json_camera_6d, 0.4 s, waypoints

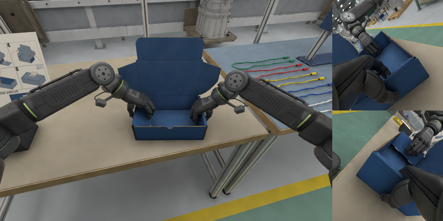R 129 45 602, 0 71 71, -100 1 0, 5, tips 13 30 103, 18 47 105, 4 48 105, -10 49 101, -23 48 92. L -89 22 578, 6 71 70, -100 4 5, 41, tips 13 -11 104, 17 -64 106, 3 -65 105, -10 -62 102, -23 -61 91. Base. Head 0 45. Camera 473, 0 -71 -71
{"right": {"position": [0.129, 0.045, 0.602], "rotation": [0.008, 0.707, -0.707, -1.000, 0.007, -0.005], "gripper": 0.005, "thumb": [0.013, 0.030, 0.103], "index": [0.018, 0.047, 0.105], "middle": [0.004, 0.048, 0.105], "ring": [-0.010, 0.049, 0.101], "little": [-0.023, 0.048, 0.092]}, "left": {"position": [-0.089, 0.022, 0.578], "rotation": [-0.009, 0.704, -0.710, -0.998, 0.036, 0.048], "gripper": 0.041, "thumb": [0.013, -0.011, 0.104], "index": [0.017, -0.064, 0.106], "middle": [0.003, -0.065, 0.105], "ring": [-0.010, -0.062, 0.102], "little": [-0.023, -0.061, 0.091]}, "base": [0.000, 0.000, 0.000], "head": [0.002, 0.781]}

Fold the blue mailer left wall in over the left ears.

{"right": {"position": [0.129, 0.046, 0.604], "rotation": [0.008, 0.706, -0.708, -1.000, 0.009, -0.002], "gripper": 0.000, "thumb": [0.015, 0.045, 0.097], "index": [0.017, 0.039, 0.102], "middle": [0.004, 0.044, 0.103], "ring": [-0.010, 0.048, 0.101], "little": [-0.022, 0.047, 0.091]}, "left": {"position": [-0.095, 0.031, 0.588], "rotation": [-0.009, 0.706, -0.708, -0.997, -0.057, -0.045], "gripper": 0.025, "thumb": [0.013, -0.019, 0.104], "index": [0.017, -0.055, 0.105], "middle": [0.003, -0.056, 0.105], "ring": [-0.010, -0.059, 0.102], "little": [-0.023, -0.056, 0.091]}, "base": [0.000, 0.000, 0.000], "head": [0.002, 0.781]}
